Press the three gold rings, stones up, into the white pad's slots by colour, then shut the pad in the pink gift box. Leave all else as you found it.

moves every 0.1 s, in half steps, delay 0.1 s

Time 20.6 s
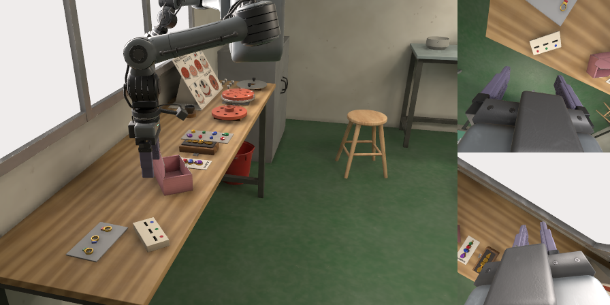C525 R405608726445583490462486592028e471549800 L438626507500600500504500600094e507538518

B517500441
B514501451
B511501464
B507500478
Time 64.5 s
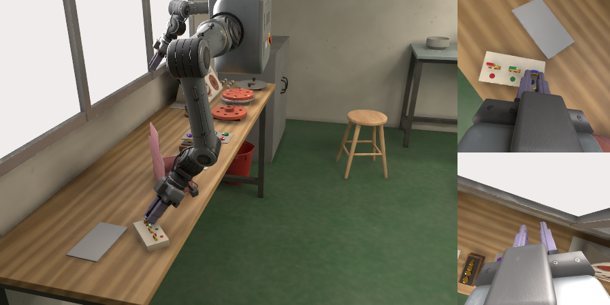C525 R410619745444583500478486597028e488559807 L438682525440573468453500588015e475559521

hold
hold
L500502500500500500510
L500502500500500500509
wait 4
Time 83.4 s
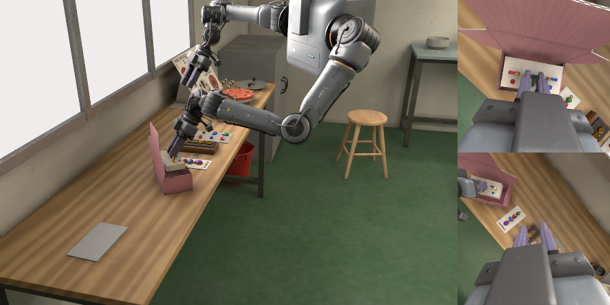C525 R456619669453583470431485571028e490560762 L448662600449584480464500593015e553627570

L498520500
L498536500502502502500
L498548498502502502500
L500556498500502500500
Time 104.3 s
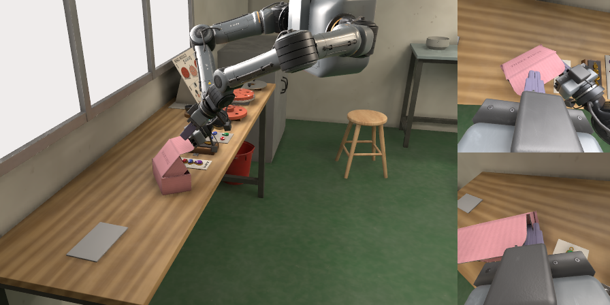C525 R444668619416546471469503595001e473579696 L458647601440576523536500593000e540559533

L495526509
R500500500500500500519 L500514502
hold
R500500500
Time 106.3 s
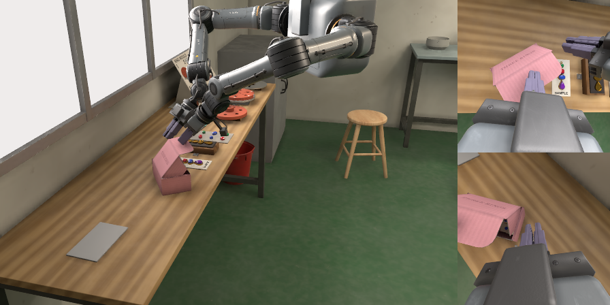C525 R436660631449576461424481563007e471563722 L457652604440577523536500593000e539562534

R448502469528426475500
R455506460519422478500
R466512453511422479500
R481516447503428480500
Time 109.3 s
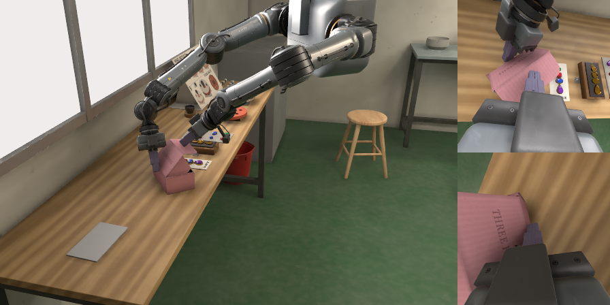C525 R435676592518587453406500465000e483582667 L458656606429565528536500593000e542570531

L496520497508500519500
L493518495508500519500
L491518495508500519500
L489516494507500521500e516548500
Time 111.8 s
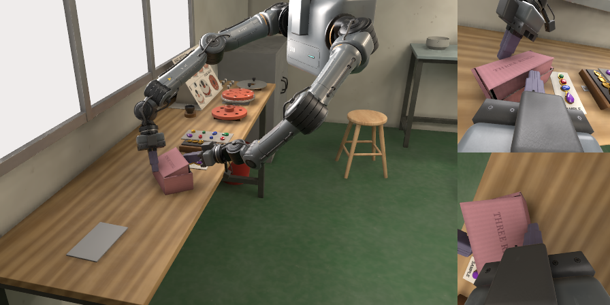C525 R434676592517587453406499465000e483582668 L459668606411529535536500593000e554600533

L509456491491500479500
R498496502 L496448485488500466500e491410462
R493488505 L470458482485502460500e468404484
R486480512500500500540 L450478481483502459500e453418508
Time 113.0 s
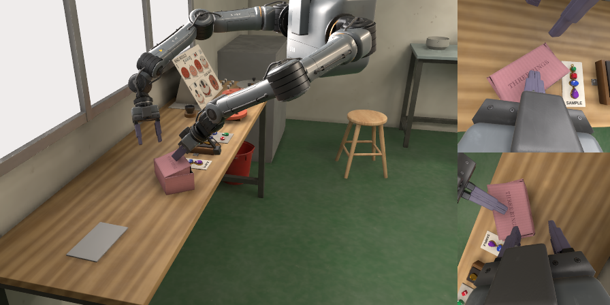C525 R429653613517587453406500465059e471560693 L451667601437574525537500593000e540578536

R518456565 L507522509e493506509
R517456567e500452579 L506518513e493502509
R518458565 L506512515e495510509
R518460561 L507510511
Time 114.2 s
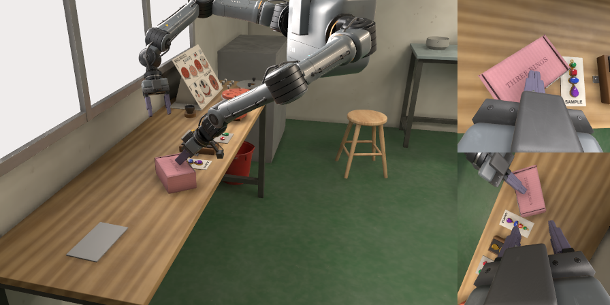C525 R434638635518587453406501465059e472546719 L453672605438574524536500593000e539581538

L509474495500500500540
L518454484500500500540
L529442476500500500540e527460461
L541436463500500500540e538454455
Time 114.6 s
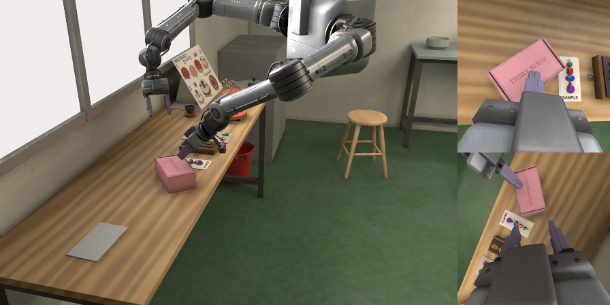C525 R434638635518587453406501465059e472546719 L457663601438574524536500593000e543575532

L550438456500500500540e551454448
L555438453500500500540
L555440453500500500532
L551442454
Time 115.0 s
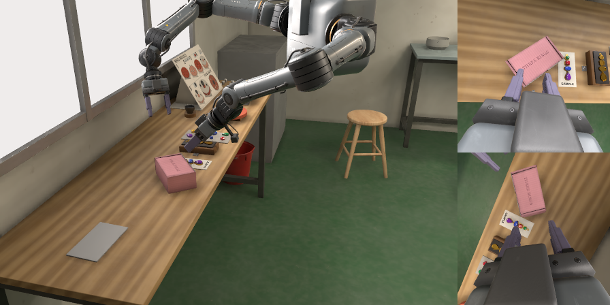C525 R434638635518587453406501465059e472546719 L469649591437574524536500593056e556566520

L546446458
L532462470
L519478482
L509488493
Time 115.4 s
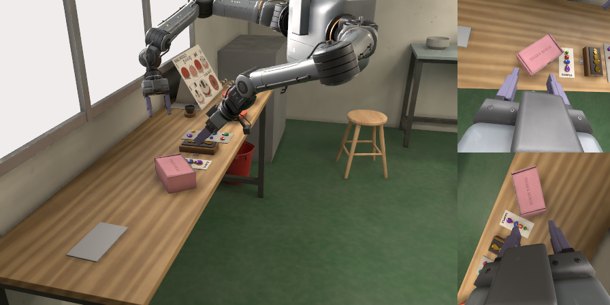C525 R435638635518587453406501465059e472546719 L476640584437574524536500593060e567561514

R500500500
hold
hold
hold
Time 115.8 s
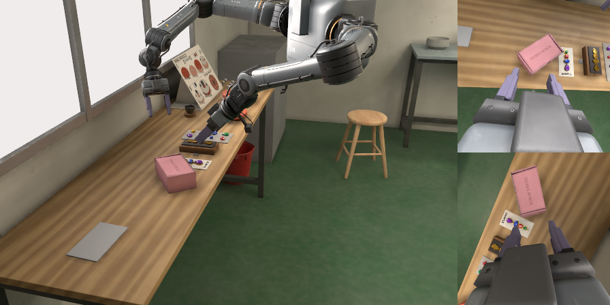C525 R434638635518587453406501465059e472546719 L477639584437574524536500593060e568561514

hold
hold
hold
hold
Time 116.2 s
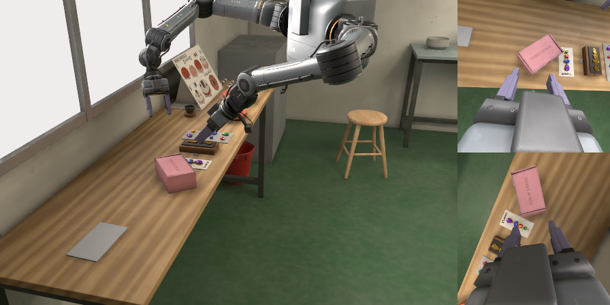C525 R435638635518587453406501465059e472546719 L477639584437574524536500593060e568561514

hold
hold
hold
hold
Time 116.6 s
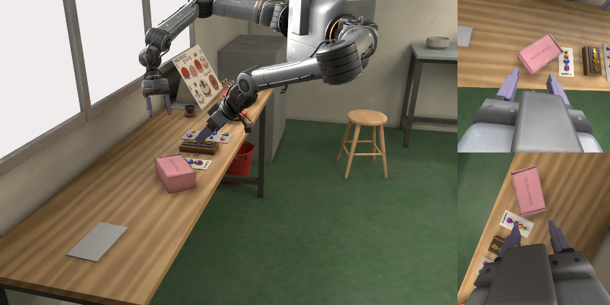C525 R435638635518587453406501465059e472546719 L477639584437574524536500593060e568561514

done
